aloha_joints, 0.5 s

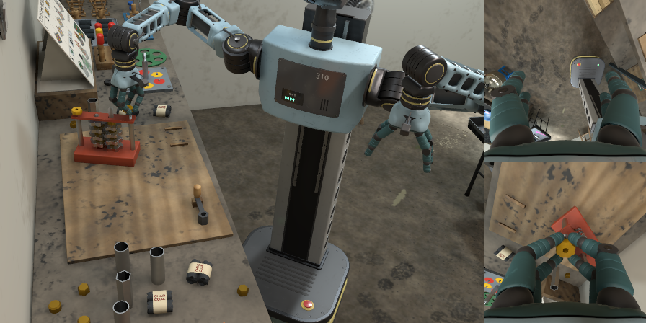R joints 68 122 -66 120 -78 89 -163, 265 -509 198, 0 0 -100, 96 -29 0, 5, tips 19 -9 130, 19 12 130, -19 12 131, -19 -11 131. L joints 139 66 -105 109 -61 112 -44, 376 293 364, 0 0 -100, 0 -100 0, 112, tips 19 66 131, 19 -66 131, -19 -66 131, -19 66 131. Torso joints 643. Base. Camera 1447 324 1051, -75 -29 -59, -40 92 6
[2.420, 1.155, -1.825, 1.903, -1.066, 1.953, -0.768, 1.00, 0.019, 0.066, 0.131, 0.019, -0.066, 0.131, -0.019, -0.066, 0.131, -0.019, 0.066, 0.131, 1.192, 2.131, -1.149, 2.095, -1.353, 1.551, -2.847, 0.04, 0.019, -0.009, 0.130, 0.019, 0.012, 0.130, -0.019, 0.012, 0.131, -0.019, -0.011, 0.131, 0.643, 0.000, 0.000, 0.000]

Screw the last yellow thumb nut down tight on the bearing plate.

[2.421, 1.156, -1.825, 1.904, -1.066, 1.954, -0.767, 1.00, 0.019, 0.066, 0.131, 0.019, -0.066, 0.131, -0.019, -0.066, 0.131, -0.019, 0.066, 0.131, 1.187, 2.128, -1.154, 2.121, -1.356, 1.536, -2.819, 0.00, 0.019, -0.007, 0.130, 0.019, 0.007, 0.129, -0.019, 0.006, 0.129, -0.019, -0.006, 0.129, 0.643, 0.000, 0.000, 0.000]
